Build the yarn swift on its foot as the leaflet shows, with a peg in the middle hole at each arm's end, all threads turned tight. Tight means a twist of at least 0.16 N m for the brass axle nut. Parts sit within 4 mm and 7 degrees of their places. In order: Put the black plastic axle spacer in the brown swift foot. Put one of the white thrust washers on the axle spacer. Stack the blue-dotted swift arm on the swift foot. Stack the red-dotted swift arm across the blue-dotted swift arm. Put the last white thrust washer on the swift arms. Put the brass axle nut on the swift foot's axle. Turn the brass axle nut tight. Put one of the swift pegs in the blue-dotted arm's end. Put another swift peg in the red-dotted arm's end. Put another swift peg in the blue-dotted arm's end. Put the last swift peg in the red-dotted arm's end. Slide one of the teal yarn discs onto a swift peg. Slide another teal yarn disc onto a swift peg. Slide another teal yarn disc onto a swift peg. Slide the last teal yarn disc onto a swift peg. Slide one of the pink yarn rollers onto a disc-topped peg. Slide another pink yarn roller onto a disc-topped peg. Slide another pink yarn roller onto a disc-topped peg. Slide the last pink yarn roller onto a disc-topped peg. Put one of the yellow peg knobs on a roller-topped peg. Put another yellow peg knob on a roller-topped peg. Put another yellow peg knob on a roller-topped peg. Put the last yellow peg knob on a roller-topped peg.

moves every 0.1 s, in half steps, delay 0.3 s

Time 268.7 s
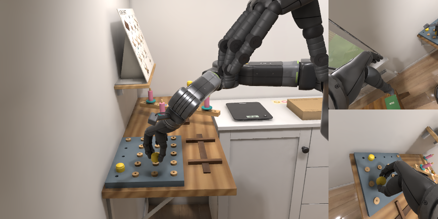C520 R486609452495600495431500572023t515526624i524565625m506564625r490540560l479540554e552557504 L531523338500600500600500493096t515512623i521394624m504394625r487393622l472396602e615506295

R519462612499516498500
R515462613499516498500
R512466616500518500500m500493497r499501499
R509466616502518499500
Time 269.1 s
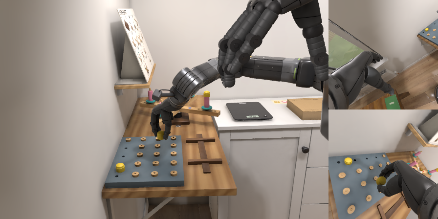C520 R490601471494600496438500578023t516527624i524565625m506564626r490541557l478541552e558554515 L532523338500600500600500493096t515512623i521394624m504394625r487393622l472396602e615506295

R508468617502518499500
R503468615502518499500
R501468615501516502500
R496470616501516502500
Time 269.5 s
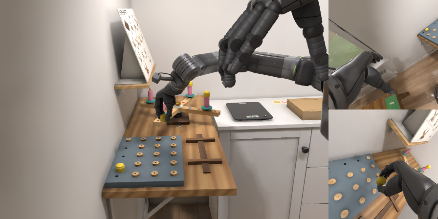C520 R492595493494600496447500585023t516526624i524565625m506563625r490542556l478542551e567551526 L532523338500600500600500493096t515512623i521394624m504394625r487393622l472396602e615506295

R495472617500514500500
R490476608500512500500
R488482597501510502500
R487494577501508502500t500515496i499493498r500501500
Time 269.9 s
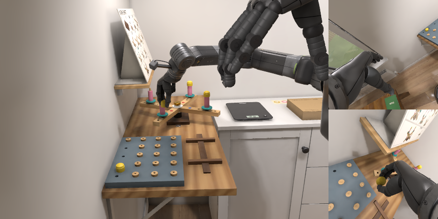C520 R492589516494600497457500590023t516526624i524565625m506563625r490542556l478542551e575550533 L532523338500600500600500493096t515512623i521394624m504394625r487393622l472396602e615506295

R489504554
R493508529t500516496i499492498m500493497
hold
hold
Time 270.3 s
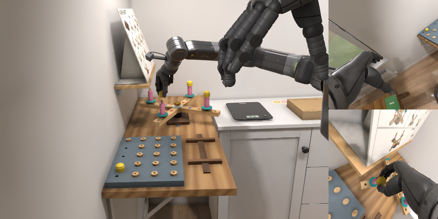C520 R490586536494600497464500593023t516526624i524565625m506563625r490542556l478542551e578549535 L532523338500600500600500493096t515512623i521394624m504394625r487393622l472396602e615506295

R502498499t501516496
hold
hold
hold
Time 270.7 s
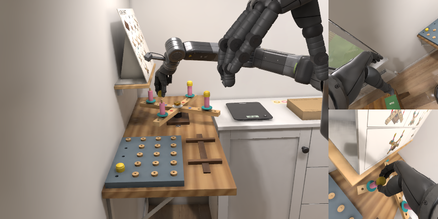C520 R489587539493600498465500593023t515526624i524564625m506563625r490543556l478542551e578550535 L532523338500600500600500493096t515512623i521394624m504394625r487393622l472396602e615506295

R500498497
hold
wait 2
R502504499
R502512499501500502500
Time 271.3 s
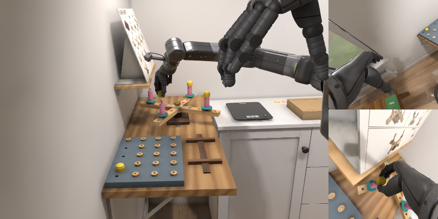C520 R489587539493600498465500594023t515527624i524564625m506564625r490543556l478542551e577550535 L532523338500600500600500493096t515512623i521394624m504394625r487393622l472396602e615506295

R503520500
R501524502
R501526502
R500526500
R502516499
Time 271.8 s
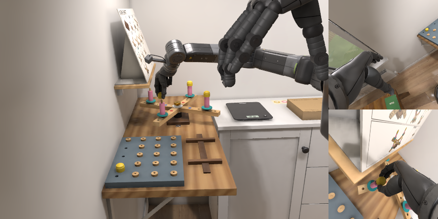C520 R489590539493600498465499593023t515527624i524564625m506564625r490543556l478542551e578551536 L532523338500600500600500493096t515512623i521394624m504394625r487393622l472396602e615506295

hold
hold
Rt502516496
hold
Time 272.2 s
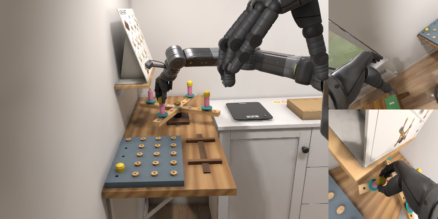C520 R489594539493600498465499593023t515527624i524564625m506564625r490543556l478542551e578553536 L532523338500600500600500493096t515512623i521394624m504394625r487393622l472396602e615506295

R512498495
R534498487500498500500
R554496480500494500500
R567496480500494500500
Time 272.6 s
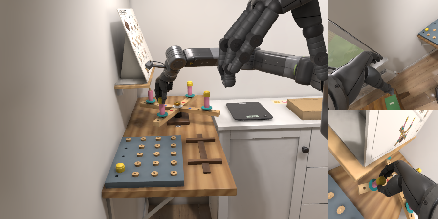C520 R489594539493600498465499594023t515527624i524565625m506563625r490543556l478542551e579553536 L532523338500600500600500493096t515512623i521394624m504394625r487393622l472396602e615506295

R571498484500494500500
R573498490500492500500t502517495i498491497
R574498497499492498500
R573498506499492498500
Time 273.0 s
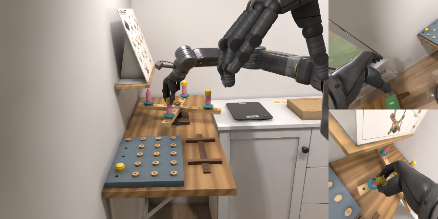C520 R501594535492600498461498592022t516527624i524565625m506563625r490543556l478542551e588553542 L532523338500600500600500493096t515512623i521394624m504394625r487393622l472396602e615506295

R571498513499494498500t501511497i499494498m500495498
R571498518500492500500
R568498524499492498500
R566500531499494498500t500512497
